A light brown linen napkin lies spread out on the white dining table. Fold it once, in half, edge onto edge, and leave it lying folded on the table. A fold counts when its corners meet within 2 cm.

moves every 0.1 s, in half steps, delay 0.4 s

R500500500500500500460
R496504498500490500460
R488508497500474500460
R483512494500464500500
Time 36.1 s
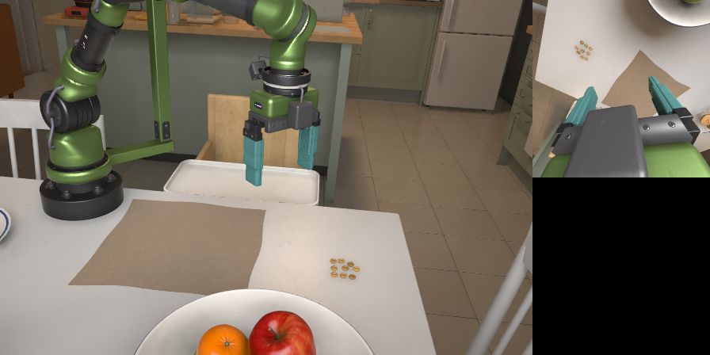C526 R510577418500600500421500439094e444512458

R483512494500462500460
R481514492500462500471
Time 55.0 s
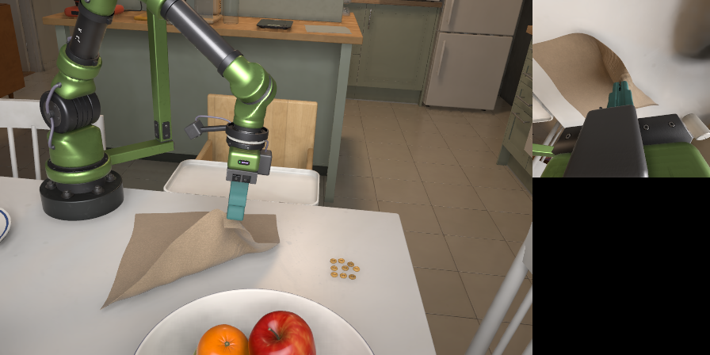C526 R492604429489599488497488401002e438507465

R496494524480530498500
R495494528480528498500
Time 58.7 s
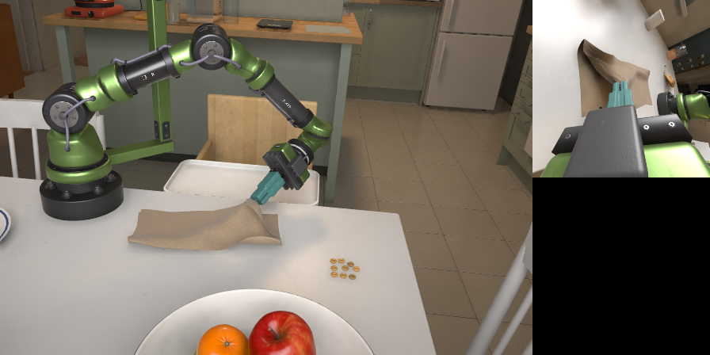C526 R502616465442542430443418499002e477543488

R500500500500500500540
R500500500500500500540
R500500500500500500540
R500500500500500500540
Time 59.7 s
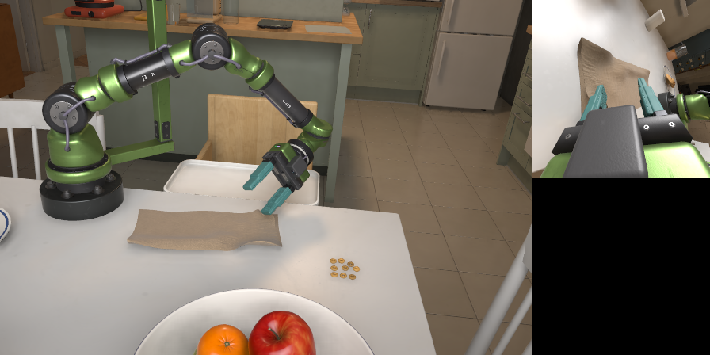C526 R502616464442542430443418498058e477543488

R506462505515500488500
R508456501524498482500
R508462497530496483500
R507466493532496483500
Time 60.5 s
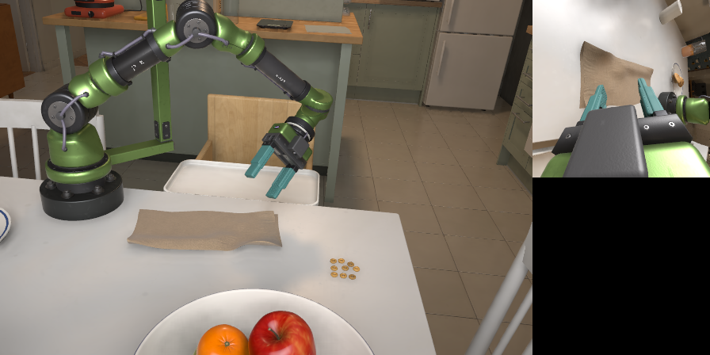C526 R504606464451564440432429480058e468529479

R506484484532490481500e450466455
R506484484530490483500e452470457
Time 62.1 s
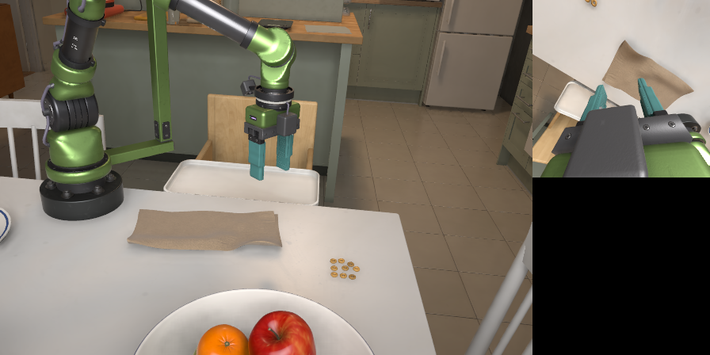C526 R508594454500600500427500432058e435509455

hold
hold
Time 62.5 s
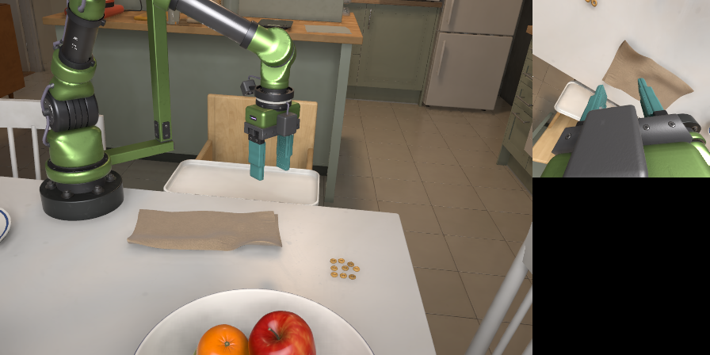C526 R508594454500600500427500432058e435508455

hold
hold
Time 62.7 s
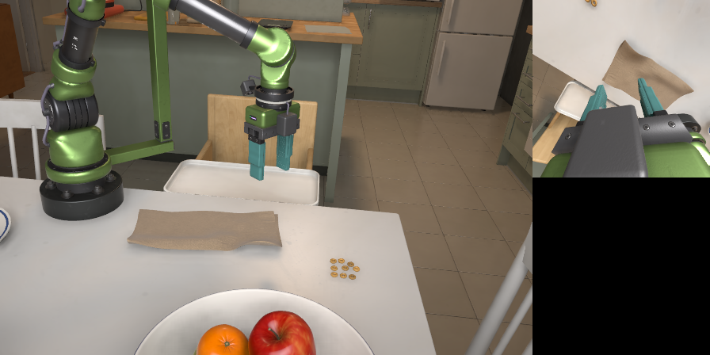C526 R508594454500600500427500432058e435509455

done
